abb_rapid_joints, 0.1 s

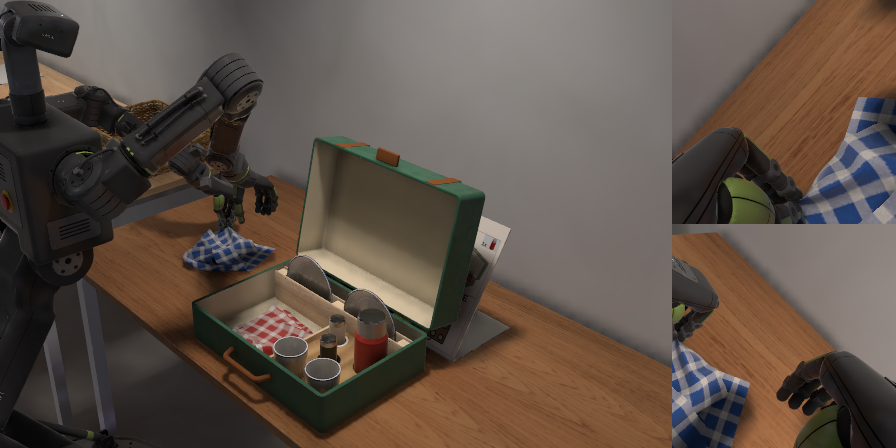R joints 128 18 -147 117 52 -34 109, 478 -90 151, -1 1 -100, 98 21 -1, 50, tips 15 14 124, 21 79 125, 4 80 125, -12 80 121, -27 82 109. L joints 80 32 -106 99 39 -55 75, 529 86 41, 0 1 -100, -97 23 0, 0, tips 15 -38 125, 22 -50 126, 4 -51 126, -13 -46 122, -28 -49 109. Torso joints 435. Base. Camera -541 -1508 1021, 60 65 -46, 74 -67 1
T_ROB_R: MoveAbsJ [127.5,17.8,-146.5,117.1,52.1,-34.5,108.6], vmax, fine, tool0;
T_ROB_R: g_MoveTo 50.3;
T_ROB_R: Set_thumb [14.7,14.1,124.4];
T_ROB_R: Set_index [21.2,79.1,125.3];
T_ROB_R: Set_middle [4.3,79.6,125.4];
T_ROB_R: Set_ring [-12.4,80.2,121.3];
T_ROB_R: Set_little [-27.2,81.8,109.4];
T_ROB_L: MoveAbsJ [80.1,32.2,-106.0,98.6,39.4,-55.2,74.6], vmax, fine, tool0;
T_ROB_L: g_MoveTo 0.0;
T_ROB_L: Set_thumb [15.4,-37.7,125.2];
T_ROB_L: Set_index [22.3,-49.8,125.5];
T_ROB_L: Set_middle [4.2,-50.6,126.3];
T_ROB_L: Set_ring [-12.6,-46.5,121.8];
T_ROB_L: Set_little [-27.9,-48.7,109.4];
Set_torso [434.8];
Set_base [0.0,0.0,0.0];

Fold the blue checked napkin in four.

T_ROB_R: MoveAbsJ [126.1,17.3,-145.7,115.8,52.3,-34.9,108.2], vmax, fine, tool0;
T_ROB_R: Set_thumb [14.8,14.1,124.4];
T_ROB_R: Set_index [20.9,78.6,125.4];
T_ROB_R: Set_middle [4.1,79.5,125.8];
T_ROB_R: Set_little [-27.1,82.0,109.4];
T_ROB_L: MoveAbsJ [80.1,33.6,-106.0,99.0,39.5,-55.0,74.4], vmax, fine, tool0;
T_ROB_L: Set_thumb [16.4,-58.7,117.4];
T_ROB_L: Set_index [19.9,-38.5,120.7];
T_ROB_L: Set_middle [3.9,-43.9,122.5];
T_ROB_L: Set_ring [-12.6,-46.4,121.8];
T_ROB_L: Set_little [-27.7,-49.5,109.3];
Set_base [0.0,-0.2,0.0];
